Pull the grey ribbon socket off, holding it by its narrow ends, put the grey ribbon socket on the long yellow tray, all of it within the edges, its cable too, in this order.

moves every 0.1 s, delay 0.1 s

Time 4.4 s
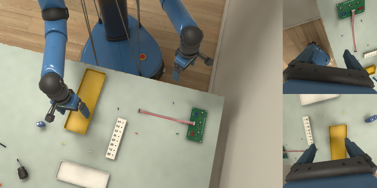C575 R433776304514596477403519518094e416739395 L542776350501598481434487426094e521743434

hold
B500500496
B500500485
B500500471
B500500458
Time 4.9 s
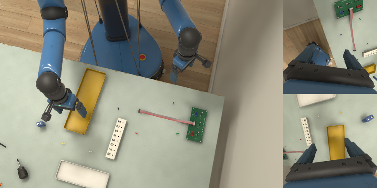C575 R426776306513596477404519523094e413739397 L538776346500598481430487430094e520743431

B500500446
B500500437
B500500432
B500500430
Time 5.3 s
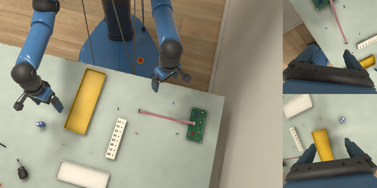C575 R399776315509596475410519540094e403739407 L516776334497598482418487444094e515743421

B500500430
B500500434
B500500441
B500500450
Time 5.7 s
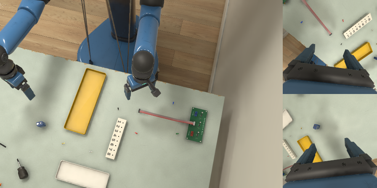C575 R372776331504596473420519557094e395739420 L491776325493598483409487462094e507743411

B500500462
B500500476
L501500500
hold
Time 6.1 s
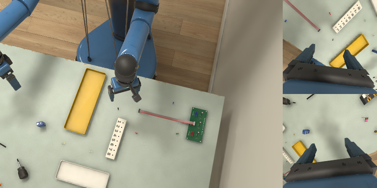C575 R363776339502596473425519564094e393739426 L480776324492598483406487469094e504743407

hold
hold
hold
hold
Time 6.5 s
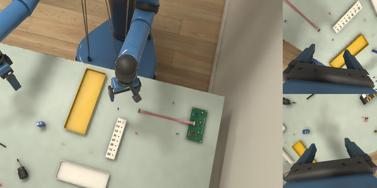C575 R363776338501596473425519564094e393739425 L481776324492598483406487469094e504743407

L510501497500496497460
L522502492500491494460
L533503488499486491460
L542504486498483489460
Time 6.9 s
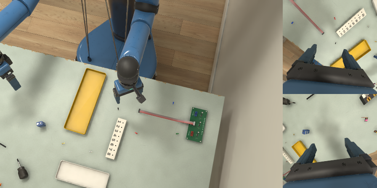C575 R363776338501596473425519564094e393739425 L490777320502598482410494457069e504743406

L547503484497481487500
L548503484496480486500
L548503484495480486500
L548503484493480486500
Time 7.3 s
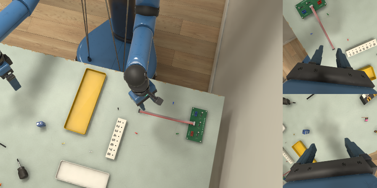C575 R363776338501596473425519564094e393739425 L511779313527595481427508432044e504743401

L548503483492481486500
L549504484491481486500
L548506484490482486500
L546508485490483487500
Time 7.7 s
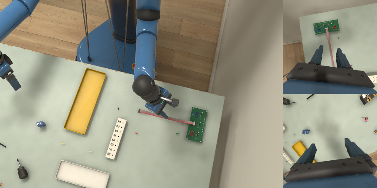C575 R363776338501596473425519564094e393739425 L532781306551584481452510413044e505742396

L542513487489484487500
L536518489488485487500
L525519493490489490500
L514515497493493493500
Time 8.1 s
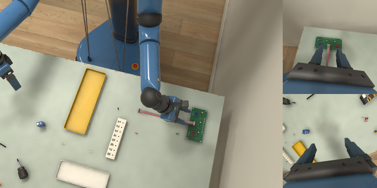C575 R363776338501596473425519564094e393739425 L548788301569571482473502404044e506741392

L506509499496496496500
hold
hold
hold
L505506500500500500486
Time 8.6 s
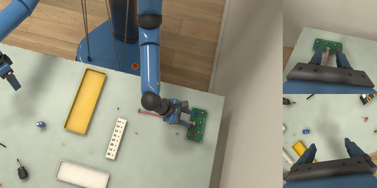C575 R363776338501596473425519564094e393739425 L550791301572567483477500403044e506740391

L510513499
L514519497500501500500
L516521497
L515521498
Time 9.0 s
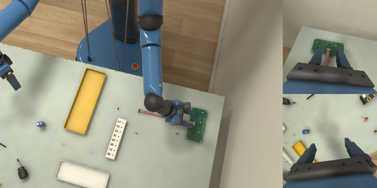C575 R363776338501596473425519564094e393739425 L554797300572567482476500403034e508740388

L513519498
L509515498
L505510499
L502504500
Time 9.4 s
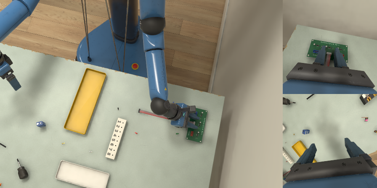C575 R363776338501596473425519564094e393739425 L560805300572567482476500403030e509738385

hold
hold
L500500500501500501470
hold
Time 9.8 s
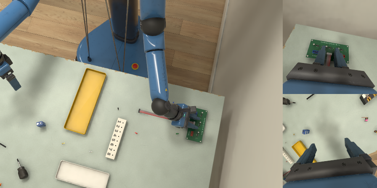C575 R363776338501596473425519564094e393739425 L560806300572568482476500403030e509738384

L500499500500500500500
hold
hold
hold
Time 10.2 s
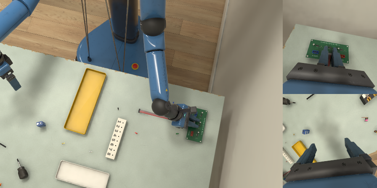C575 R363776338501596473425519564094e393739425 L560806299571568482476500403016e509738384

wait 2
L500497501
L500494501
L500489500
L499485501
L499487501
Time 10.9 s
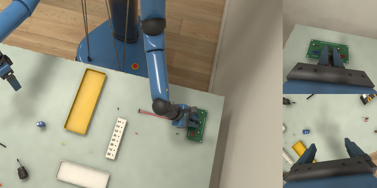C575 R363776338501596473425519564094e393739425 L560804299571569483476501403016e509739386

hold
hold
hold
hold
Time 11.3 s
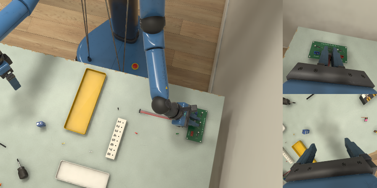C575 R363776339501596473425519564094e393739425 L560801300571568482476500403016e509739386

hold
hold
L498492501500501500500
L494484501500503500500
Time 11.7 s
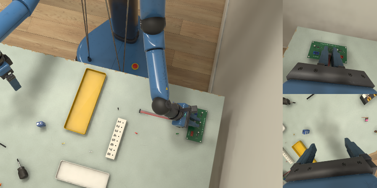C575 R363776338501596473425519564094e393739425 L560801299571568482476500403016e509739387

L487476503499506500500
L481468504499509499500
L474462506500511499500
L469459507500513499500
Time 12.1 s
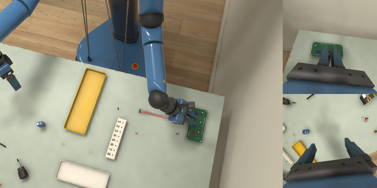C575 R363776338501596473425519564094e393739425 L553789301569567474465500406016e507742397

L466459507499515499500
L464461506499515499500
L461467505500514499500
L457473504500513499500
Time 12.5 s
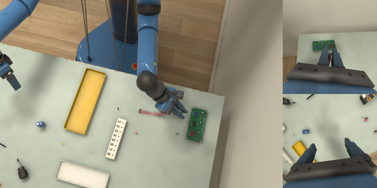C575 R363776338501596473425519564094e393739425 L537771304562566458445499416016e505744408

L452478503499512499500
L449481502499511499500
L453479502500511499500
L460475502500510500500
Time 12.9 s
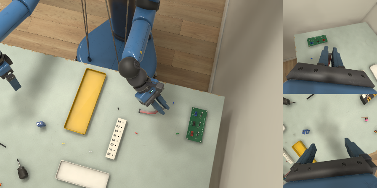C575 R363776338501596473425519564094e393739425 L516761305555565447431500428016e504744411

L469467502500508500500
L476460504500506500500
L480460507500507500500
L481466509500508500500
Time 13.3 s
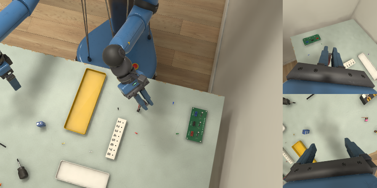C575 R363776338501596473425519564094e393739425 L503746307548564441423500437016e502743407

L478477512500510500500
L474488515499512500500
L470495518499514500500
L465498520499516500500
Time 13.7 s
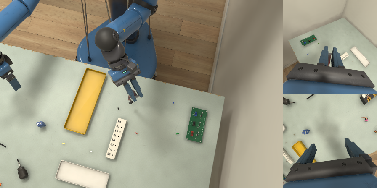C575 R363776338501596473425519564094e393739425 L492737313538564433413500451016e503744411

L462500521499517500500
L460501522500518500500
L460501523500518500500
L460500523500518500500
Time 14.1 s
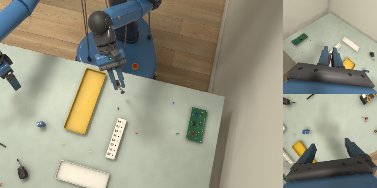C575 R363776338501596473425519564094e393739425 L475737323519563425403500475016e508744418

L460500523499519501500
L460501523499519501500
L462500522500517500500
L465500520500516500500
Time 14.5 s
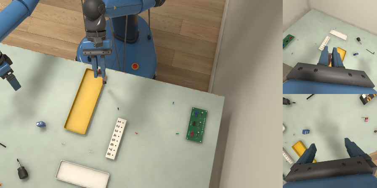C575 R363776338501596473425519564094e393739425 L457737333498562422400500503016e512743420

L470503517500514500500
L475506515500512500500
L479510512500510501500
L484512509500507501500
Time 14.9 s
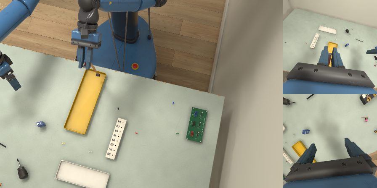C575 R363776338501596473425519564094e393739425 L444739340482562423403500523016e515743420

L490511506500505500500
L494508504500503500500
L497504502
hold
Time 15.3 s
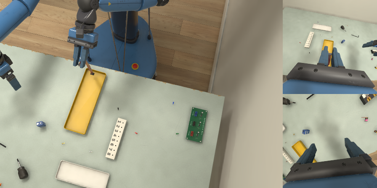C575 R363776338501596473425519564094e393739425 L440743343477562425404500529016e516743421

hold
hold
hold
hold
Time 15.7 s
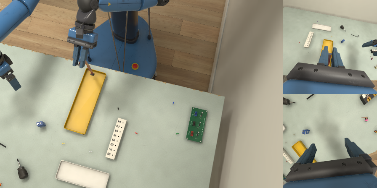C575 R363776338501596473425519564094e393739425 L440743343477562425404500529016e516743421

hold
L500500500
hold
hold
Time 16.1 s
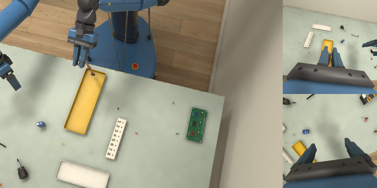C575 R363776338501596473425519564094e393739425 L440743343477562425404500529016e516743421

L500504500
L501510500
L501517500
L500521499
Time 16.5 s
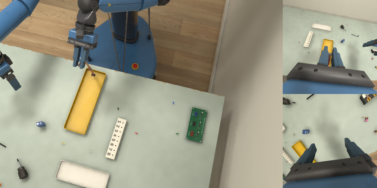C575 R363776338501596473425519564094e393739425 L440747343477562425404500529016e518743422

L499525494
L496526487
L493524477
L490521469501501500500
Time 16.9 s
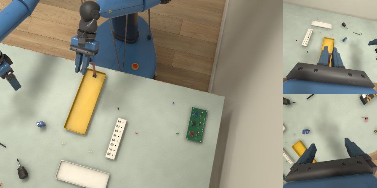C575 R363776338501596473425519564094e393739425 L439758338477562425404500529016e517743422

L488519462
L487518458
L488521459501500499500
L488526462
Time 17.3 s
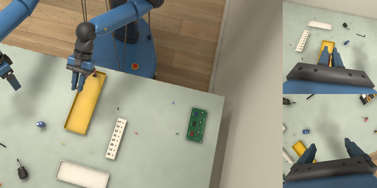C575 R363776338501596473425519564094e393739425 L434767321477563426404500529016e505744415

L489532465501500500500
L490536468501500500500
L491537471
L492538474501500500500
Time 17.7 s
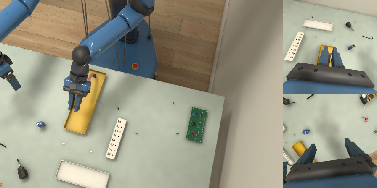C575 R363776338501596473425519564094e393739425 L429782305478564427404500529016e496743405

L493537478
L495534482
L496530487
L497526492
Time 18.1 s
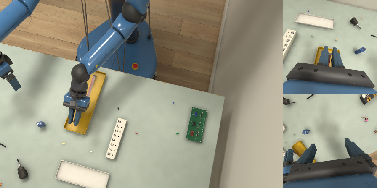C575 R363776338501596473425519564094e393739425 L426798296478565427404500529016e490740396

L498520496501500499500
L499514499
L500509500
L500506500
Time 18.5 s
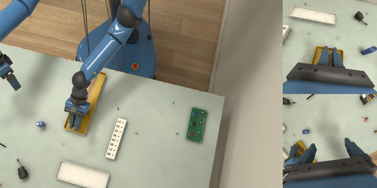C575 R363776338501596473425519564094e393739425 L426807294478565428404500529016e487739393

L500503500
hold
hold
L500500500500500500515
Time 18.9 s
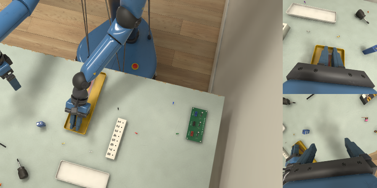C575 R363776338501596473425519564094e393739425 L426808294478566428404500529016e486739393

hold
hold
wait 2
L500499500
hold
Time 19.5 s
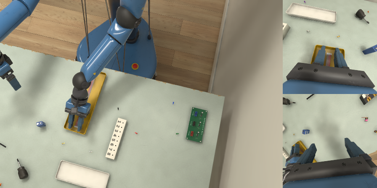C575 R363776338501596473425519564094e393739425 L426808294478566428404500529031e486739393

L500495501
L500490501
L499484504
L498479508
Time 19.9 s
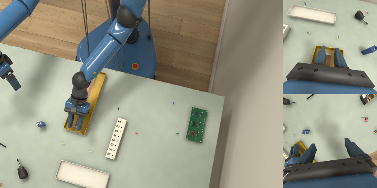C575 R363776338501596473425519564094e393739425 L425805294478566428404500529031e488740394

L496472512
L494468516
L493470517
L494475516
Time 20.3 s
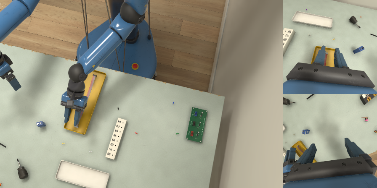C575 R363776338501596473425519564094e393739425 L423792300478566428404500529031e491741400

L495481512
L496487508
L498493504
hold
